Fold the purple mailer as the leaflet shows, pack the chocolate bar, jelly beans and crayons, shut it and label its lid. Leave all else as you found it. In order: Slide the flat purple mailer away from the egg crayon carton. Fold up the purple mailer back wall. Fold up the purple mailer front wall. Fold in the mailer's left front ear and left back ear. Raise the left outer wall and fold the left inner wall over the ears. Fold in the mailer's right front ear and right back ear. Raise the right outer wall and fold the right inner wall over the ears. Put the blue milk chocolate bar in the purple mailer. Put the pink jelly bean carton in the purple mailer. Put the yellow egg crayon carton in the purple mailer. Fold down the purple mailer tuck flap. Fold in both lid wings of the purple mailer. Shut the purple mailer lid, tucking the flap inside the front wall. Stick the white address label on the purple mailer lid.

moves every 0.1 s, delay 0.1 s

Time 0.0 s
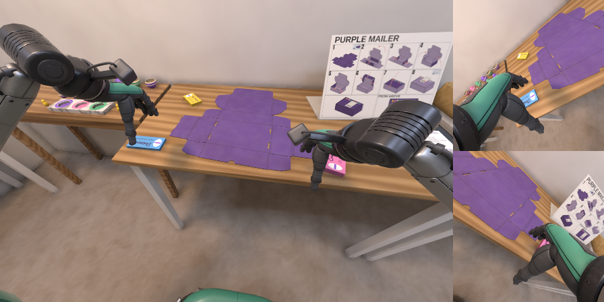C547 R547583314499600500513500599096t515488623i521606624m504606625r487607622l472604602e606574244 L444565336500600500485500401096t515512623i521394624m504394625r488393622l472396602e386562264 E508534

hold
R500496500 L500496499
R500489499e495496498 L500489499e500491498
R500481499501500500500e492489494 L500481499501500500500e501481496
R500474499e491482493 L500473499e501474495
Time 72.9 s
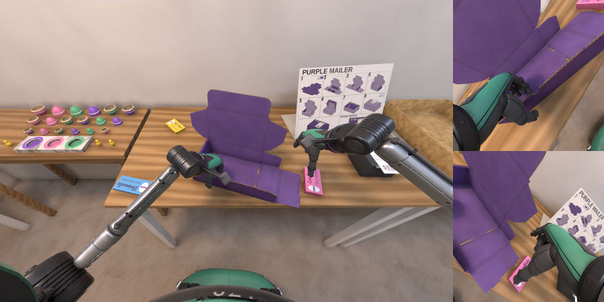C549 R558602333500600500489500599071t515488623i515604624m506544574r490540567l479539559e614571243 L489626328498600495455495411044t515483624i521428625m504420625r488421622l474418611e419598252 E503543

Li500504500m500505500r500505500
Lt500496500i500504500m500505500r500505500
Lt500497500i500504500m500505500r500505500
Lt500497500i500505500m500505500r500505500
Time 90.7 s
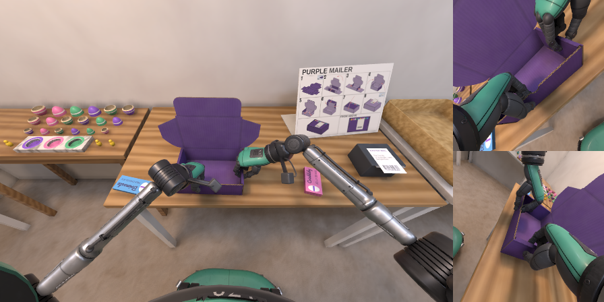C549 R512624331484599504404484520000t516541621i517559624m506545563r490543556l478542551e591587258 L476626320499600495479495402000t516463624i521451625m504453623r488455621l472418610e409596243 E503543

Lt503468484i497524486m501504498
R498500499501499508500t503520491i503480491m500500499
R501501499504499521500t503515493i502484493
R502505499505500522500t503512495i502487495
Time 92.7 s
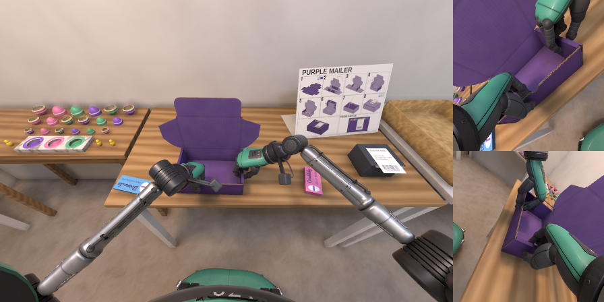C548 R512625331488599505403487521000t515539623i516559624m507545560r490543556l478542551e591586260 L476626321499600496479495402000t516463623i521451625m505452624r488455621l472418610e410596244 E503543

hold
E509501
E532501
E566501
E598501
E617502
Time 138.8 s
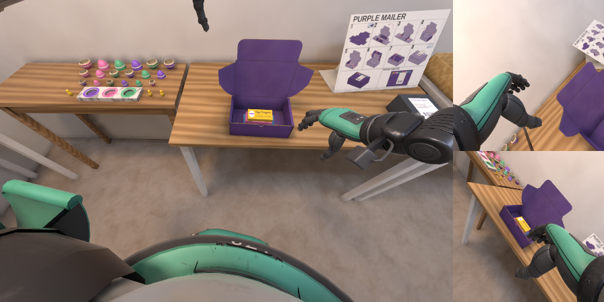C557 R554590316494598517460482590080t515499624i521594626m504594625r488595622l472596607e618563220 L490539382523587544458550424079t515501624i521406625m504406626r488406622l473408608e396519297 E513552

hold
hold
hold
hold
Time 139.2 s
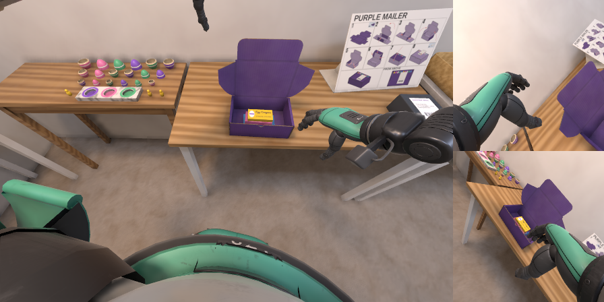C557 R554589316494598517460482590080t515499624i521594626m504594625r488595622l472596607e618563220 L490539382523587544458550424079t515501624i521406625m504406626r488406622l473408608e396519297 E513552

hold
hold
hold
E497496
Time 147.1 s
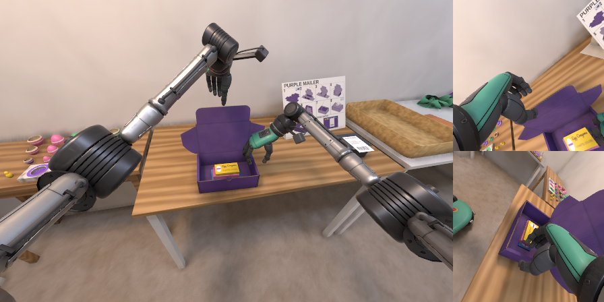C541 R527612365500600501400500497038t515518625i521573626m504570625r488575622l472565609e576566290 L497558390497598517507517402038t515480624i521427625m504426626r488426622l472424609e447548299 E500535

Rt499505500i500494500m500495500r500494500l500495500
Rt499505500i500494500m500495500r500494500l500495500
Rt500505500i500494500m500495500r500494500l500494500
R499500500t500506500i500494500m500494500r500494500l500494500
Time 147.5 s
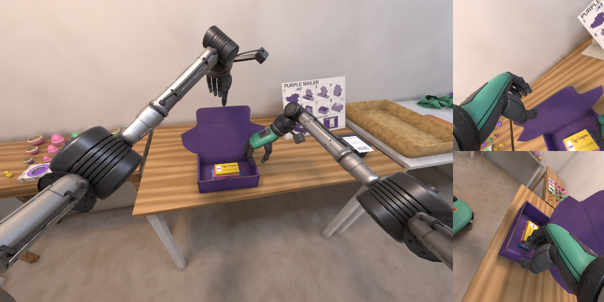C541 R527612365500600501400500497024t515525625i521564626m504564626r487566622l472558609e576566290 L497558391497598518507518402038t515480624i521427625m504426626r488426622l472424609e447548299 E500535

Rt500506500i500494500m500494500r500494500 L501500500
Rt500506500i500494500m500494500r500494499
Rt500506500i500494500m500494500r500494499
Rt500506500i500493500m500494500r500494500
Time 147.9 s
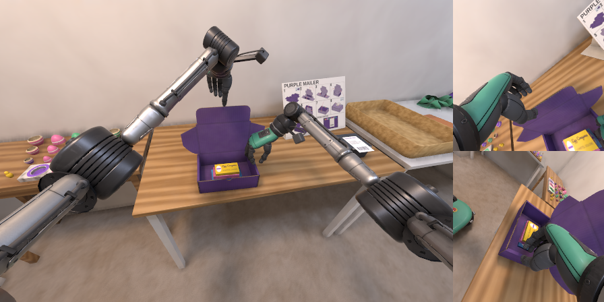C541 R527612365500600501400501497010t515532625i521557626m504556626r487559622l472553609e576566290 L498559391497598518507518402038t515480624i521427625m504426626r488426622l472424609e447548299 E500535

Rt500506500i500494500m500495500r500495500
R500505499t500506499r500495500 L500509499t500495500i500505500m500506500r500505500l500504500
R500514499t500506500 L500525497
R499520500499499500500t500502499i500498499m500499499 L501532497t500495500i500505500m500506500r500505500l500504500
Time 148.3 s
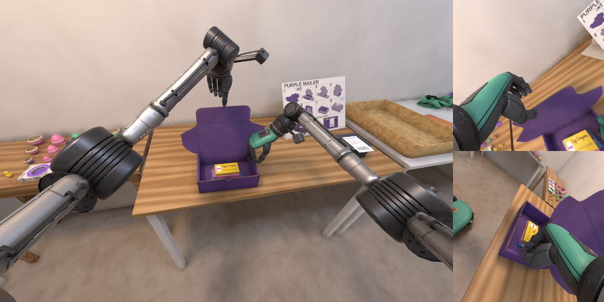C541 R527612365500600501400500497000t515538625i521551626m504551626r487553622l472553609e576566290 L498560391497598518507518402036t515479624i521428625m504427626r488427622l472424609e447549299 E500535

R499518500t501510496i500494497m500497498 L501527498t499500500i500501500m500501500r500504500l500504500
R500511500t501512496 L500516499t500493498i500504499m500502499
Rt501506498i500499499m500500501 L500507499t500499500i500502500m500501500
R502504500t502517494i499493497m500498500 Lt501496500i500502500m500502500
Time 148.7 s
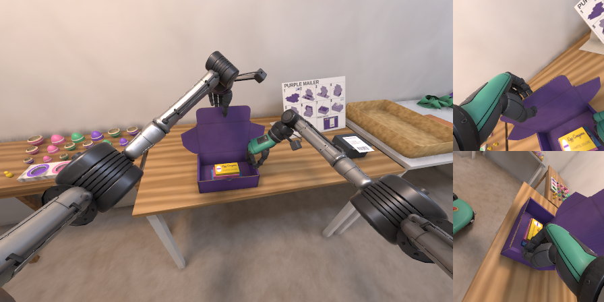C541 R527618365500600501400500496000t514540624i521548625m504548623r487551621l472553609e574568290 L498570390497598518507518402026t515474624i521432625m504432625r488433622l472430609e446556297 E500535

R502505500500500500500t504530485i498486493m501494497 Lt501491498i500504499m500503499
Rt506537480i498482490m501492496 Lt500501500i500499500m499500500
Ri497480489m501491496r500496500l501496500 L500500501m500499500
R500504499t506534481i496480490
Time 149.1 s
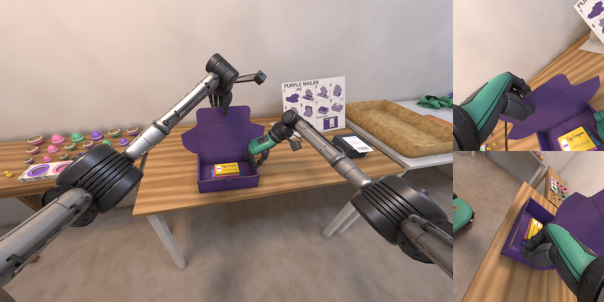C541 R527619366500600502400500496000t514543623i522548625m505547623r487551621l472553609e574568290 L498571390497598518507518402018t516469623i521435625m504435625r488433622l472430609e445556298 E500535

hold
L499500501500499500500
L499500501
hold
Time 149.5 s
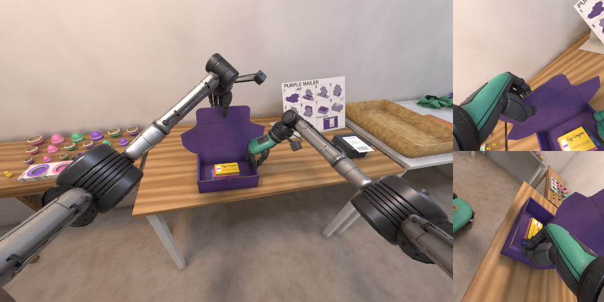C541 R527619366500600502400500496000t515543623i522548625m506546623r487547621l473549609e574568290 L498571390497598518508518402024t515473624i521433625m504433625r488433622l472430609e446556298 E500535

hold
Lt500497500i500504500m500505500r500505500l500505500
R500505499
Lt500497500i500504500m500505500r500506500l500506500
Lt500497500i500504500m500505500r500506500l501506500
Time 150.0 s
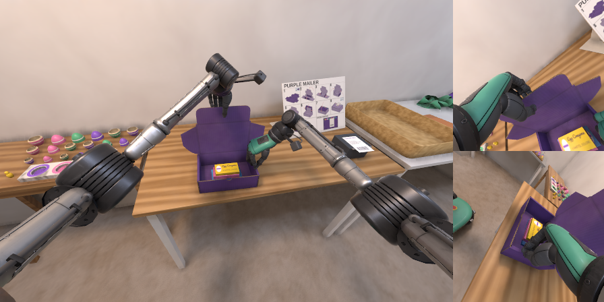C541 R527619366500600502400500496000t515543623i522548625m506546623r487547621l473549609e574568290 L498571390497598518508519402017t515470624i521437625m504438625r488438622l472435609e445556298 E500535

Li500504500m500505500r500506500l501506500
Lt500497500i500504500m500505500r500506500l500506500
Lt500497500i500504500m500505500r500506500l500506500
Lt500497500i500504500m500505500r500505500l500506500
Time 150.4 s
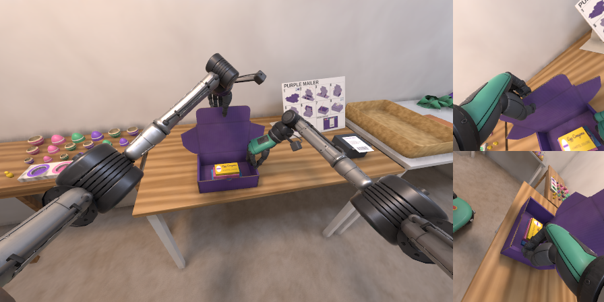C541 R527619366500600502400500496000t515543623i522548625m506546623r487547621l473549609e574568290 L498571390497598518508519402010t515468624i521441625m504443625r488445622l472442610e445556298 E500535

Lt500497500i500505500m500505500
Lt500497501i500505500m500504500
Lt500496501i500505500
Lt500498500i500504500
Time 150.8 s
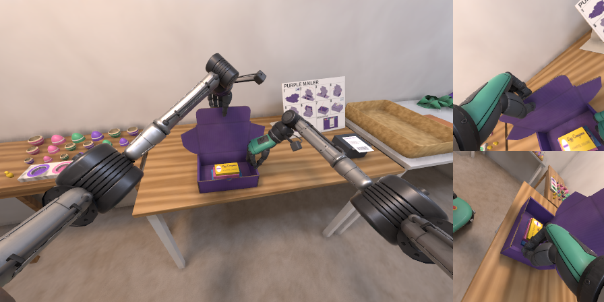C541 R527619366500600502400500496000t515543623i522548625m506546623r487547621l473549609e574568290 L498571390497598518508519402002t515465625i521447625m504449626r488449622l472447610e445556298 E500535

Lt501487495i500506497m500504498r500505499l500504500
Lt503474488i499512494m500508496
Lt505464481i498517491m501511494r501506497
Lt504466481r501506497l501503499
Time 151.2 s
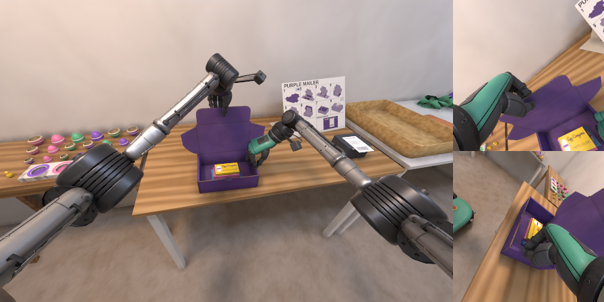C541 R527619366500600502400500496000t515543623i522548625m506546623r487547621l473549609e574568290 L498571390497598518508518402000t516462624i521450625m504450625r487450622l472449610e445556298 E500535

Lt504465481i498517491m501511494l502503498
hold
hold
Lr502506497
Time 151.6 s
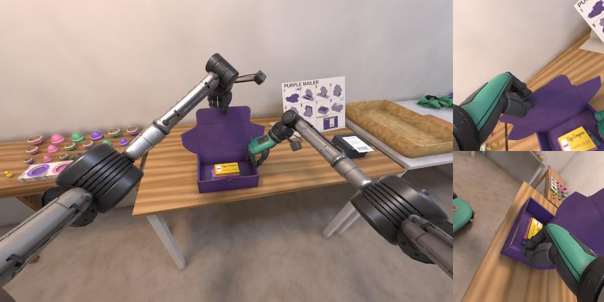C541 R527619366500600502400500496000t515543623i522548625m506546623r487547621l473549609e574568290 L498571390497598518507518402000t515462624i521450624m503450625r487450622l472450609e445556298 E500535

L500501500507499501500
L500503497518499502500
L501506494527499502500
L501509494530499502500
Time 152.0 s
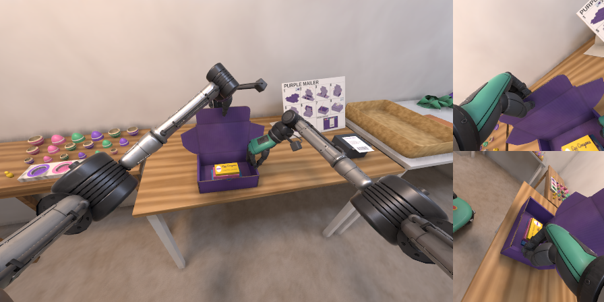C541 R527619366500600502400500496000t515543623i522548625m506546623r487547621l473549609e574568290 L498571389496592539507539408000t515462624i521450624m503450625r488450622l472448610e439563295 E500535

L501513494530499503500e477527485
L501517495530499503500
L500521496529499502500
L500526497529499502500t505467483l503506498
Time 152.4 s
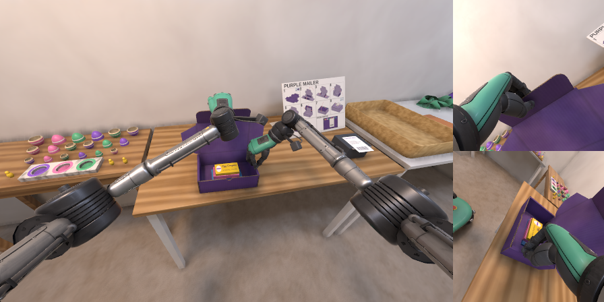C541 R527619366500600502400500496000t514543623i522548625m506546623r487547621l473549609e574568290 L499572388493571570504571429000t515461623i521449625m503450625r487449622l472447610e432571291 E500535

L500530497530499502500
L500533498530499502500e507516489
L500535498528500502500m502512493r501506497l501502499e515511494
L500535499526500501500e523509497
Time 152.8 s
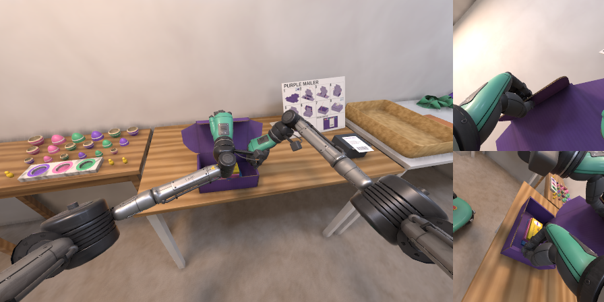C541 R527619366500600502400500496000t515543623i522548625m506546623r487547621l473549609e574568290 L499582387491531595501595469000t515462624i521450624m504450625r488450622l474452608e433580285 E500535

L501529499519501501500
L502519500509501500500
hold
hold
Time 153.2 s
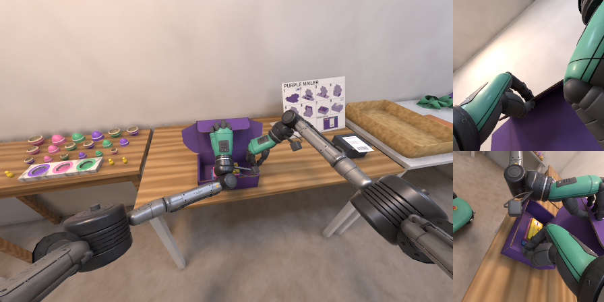C541 R527619366500600502400500496000t514543623i522548625m506546623r487547621l473549609e574568290 L499586386491511599500599489000t516461624i521449625m507447626r487449622l474452608e439581285 E500535

hold
R514485498497504503500t505528484i497484492m499495497r500502501l499503500 Lt501482493i499509496m498508496r501503499
R527467497495508506500t502508495i499500499m499508501r500509501l497511502 Lt501500500i500501500m500501500r500501500
R535463503494516511500t500481502i500521502m499521503r498528502l498523501 Lt500501500i500499500m501499500r500499500l500499500
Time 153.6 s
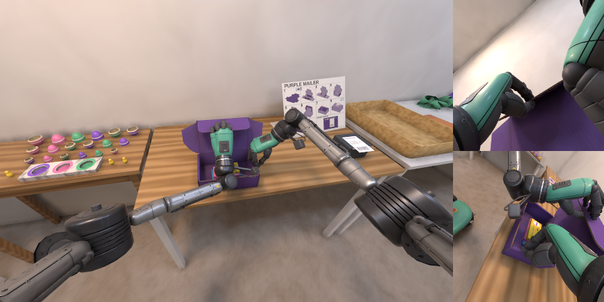C541 R530614365498600500400498500000t515545623i522549625m505547624r487548622l472550609e576568290 L499586386491511599500599489000t515462624i520447625m506446626r487448622l474452608e440581285 E500535

R532474507492521515500t501473502i500525501m499531503r499530501l500525500 Lt500502500m501499500r500499499l500498500
R529482511490524517500t501473503i501522500m500522501r501519499 Lt500501499i500499499m501499499r500498499l500497500
R527486512490525517500i499513499m500512499r502507498 L500503497t500502499i500499499m500499499l500496500
R527488512490525517500t500494500l501505499 L499500477497501496500t500508500i500491499m500490499r500492500l499488501
